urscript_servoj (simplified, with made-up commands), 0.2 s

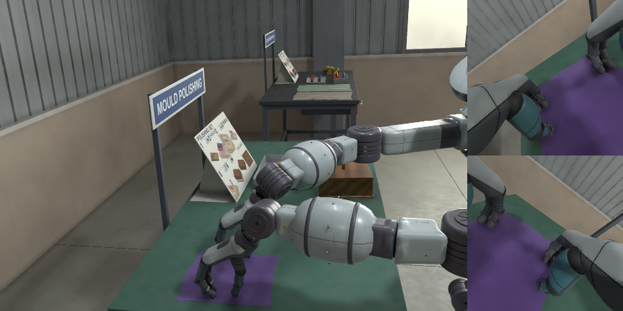R joints 126 -19 -91 39 59 -71 62, 914 356 21, -1 0 -100, 100 3 -1, 39, tips 22 30 154, 30 91 155, 6 86 155. L joints 121 62 -83 73 78 -55 15, 912 547 21, 0 0 -100, -100 -2 0, 38, tips 22 -29 153, 30 -90 155, 6 -86 155. Torso joints 291. Base. Camera 627 1549 733, 22 -92 -31, -98 -21 -6
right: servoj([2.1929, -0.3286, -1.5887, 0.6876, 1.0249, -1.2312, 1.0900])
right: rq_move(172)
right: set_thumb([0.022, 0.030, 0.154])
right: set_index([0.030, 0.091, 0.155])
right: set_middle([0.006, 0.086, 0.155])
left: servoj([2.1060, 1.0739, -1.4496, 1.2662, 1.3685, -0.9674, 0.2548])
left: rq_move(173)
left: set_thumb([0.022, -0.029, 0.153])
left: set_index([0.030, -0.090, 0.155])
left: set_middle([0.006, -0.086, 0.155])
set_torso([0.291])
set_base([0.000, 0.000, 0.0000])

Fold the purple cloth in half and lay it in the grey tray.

right: servoj([2.1893, -0.3346, -1.5877, 0.6746, 1.0300, -1.2315, 1.0808])
right: rq_move(192)
right: set_thumb([0.022, 0.035, 0.154])
right: set_index([0.030, 0.086, 0.155])
right: set_middle([0.006, 0.081, 0.155])
left: servoj([2.1035, 1.0692, -1.4530, 1.2593, 1.3721, -0.9745, 0.2484])
left: rq_move(197)
left: set_thumb([0.022, -0.034, 0.154])
left: set_index([0.030, -0.081, 0.155])
left: set_middle([0.006, -0.081, 0.155])
set_base([0.000, 0.000, -0.0001])
